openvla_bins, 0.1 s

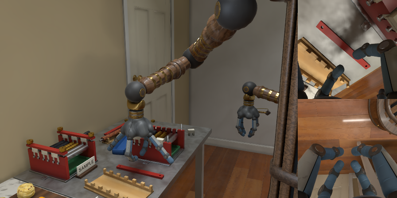R 605 211 1551, 4 97 24, -96 10 -25, 31, tips 0 -25 178, 26 0 179, 0 26 178, -26 0 179. L -43 246 1048, 4 97 23, 46 -22 86, 35, tips 0 30 164, 145 0 158, 0 -24 161, -146 0 158. Base. Camera 1309, -3 -97 -23

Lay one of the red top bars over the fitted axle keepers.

128 128 128 128 128 128 41 128 128 128 128 128 128 128 128 128 128 128 128 128 135 129 128 128 128 49 128 126 128 128 128 128 128 128 128 128 128 128 128 128 128
